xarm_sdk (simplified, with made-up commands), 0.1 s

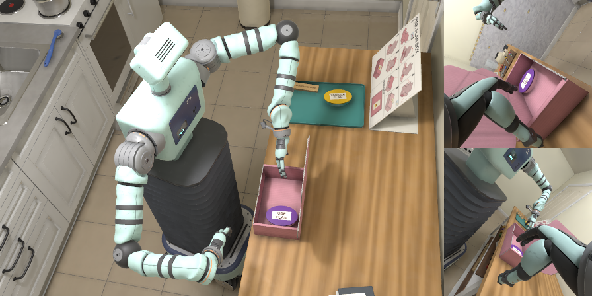R 361 -321 1052, -2 26 -97, -8 96 26, 69, tips 12 -2 104, 18 80 106, 3 80 105. L 410 85 978, 26 -4 -96, -26 96 -11, 81, tips 13 15 101, 17 -90 104, 4 -94 103. Base. Camera 802 -783 2454, -36 47 -81, 88 45 -13
right.set_servo_cartesian([361.2, -320.8, 1052.1, 165.1, 0.0, -175.3])
right.set_gripper_position(725)
right.move_thumb(12.5, -1.7, 104.2)
right.move_index(17.9, 79.8, 105.5)
right.move_middle(3.3, 79.5, 104.9)
left.set_servo_cartesian([410.0, 85.5, 977.9, -173.4, 13.9, -163.1])
left.set_gripper_position(850)
left.move_thumb(13.0, 14.7, 101.1)
left.move_index(17.4, -90.0, 103.8)
left.move_middle(3.9, -93.8, 102.9)
base.move(0.0, 0.0, 0.0)

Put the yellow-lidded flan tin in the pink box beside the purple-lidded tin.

right.set_servo_cartesian([361.1, -321.8, 1051.9, 165.1, 0.0, -175.3])
right.move_thumb(12.5, -1.7, 104.1)
right.move_index(17.9, 80.3, 105.5)
right.move_middle(3.3, 79.7, 104.9)
left.set_servo_cartesian([398.1, 149.8, 974.7, -171.3, 13.7, -162.1])
left.move_thumb(13.0, 15.7, 100.1)
left.move_index(17.4, -95.8, 100.9)
left.move_middle(3.9, -95.5, 102.1)
